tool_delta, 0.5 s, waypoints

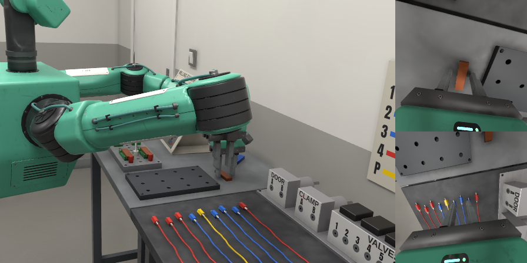R 93 415 1090, 0 100 0, 91 0 41, 26. L 124 529 1302, 0 100 0, -90 0 -44, 44. Base. Camera 549, 2 29 96, 100 -6 0

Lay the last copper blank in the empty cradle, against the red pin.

R500500500 L500501507500500500466 B500500500
